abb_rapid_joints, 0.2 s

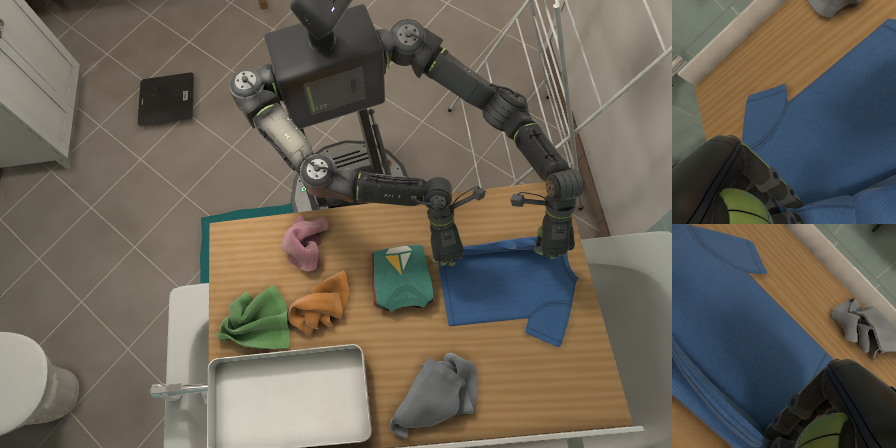R joints 86 -17 -88 48 54 -77 70, 573 164 890, -7 0 -100, 100 -2 -7, 0, tips 15 39 125, 21 49 125, 5 50 125, -13 47 122, -27 49 109. L joints 72 38 -40 53 59 -83 -11, 636 382 924, -17 3 -99, -96 23 17, 0, tips 15 -41 125, 22 -53 126, 2 -48 124, -12 -47 122, -28 -49 109. Torso joints 356. Base. Camera 965 -112 2248, -39 1 -92, 28 95 -11
T_ROB_R: MoveAbsJ [86.1,-16.8,-87.7,48.4,54.0,-77.3,70.0], vmax, fine, tool0;
T_ROB_R: g_MoveTo 0.0;
T_ROB_R: Set_thumb [14.7,38.7,124.9];
T_ROB_R: Set_index [21.3,49.4,125.4];
T_ROB_R: Set_middle [4.9,50.1,125.4];
T_ROB_R: Set_ring [-12.5,47.0,122.0];
T_ROB_R: Set_little [-27.2,49.2,109.2];
T_ROB_L: MoveAbsJ [71.8,38.2,-39.6,53.3,58.9,-83.2,-11.1], vmax, fine, tool0;
T_ROB_L: g_MoveTo 0.0;
T_ROB_L: Set_thumb [15.2,-40.7,124.6];
T_ROB_L: Set_index [22.0,-52.7,126.3];
T_ROB_L: Set_middle [2.1,-48.3,124.2];
T_ROB_L: Set_ring [-12.5,-47.0,122.0];
T_ROB_L: Set_little [-28.0,-49.4,109.3];
Set_torso [356.0];
Set_base [0.0,0.0,0.0];

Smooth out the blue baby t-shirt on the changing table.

T_ROB_R: MoveAbsJ [85.7,-17.7,-87.4,45.5,54.3,-76.5,68.7], vmax, fine, tool0;
T_ROB_R: Set_thumb [20.2,79.6,101.7];
T_ROB_R: Set_index [18.2,26.4,113.4];
T_ROB_R: Set_middle [4.8,38.5,119.1];
T_ROB_R: Set_ring [-12.5,47.0,122.1];
T_ROB_R: Set_little [-27.5,49.5,109.2];
T_ROB_L: MoveAbsJ [74.1,34.5,-40.6,45.1,58.0,-81.2,-15.4], vmax, fine, tool0;
T_ROB_L: Set_thumb [20.2,-79.7,102.6];
T_ROB_L: Set_index [18.4,-28.0,114.1];
T_ROB_L: Set_middle [4.7,-39.9,119.2];
T_ROB_L: Set_ring [-12.5,-47.4,122.0];
T_ROB_L: Set_little [-27.9,-50.2,109.3];
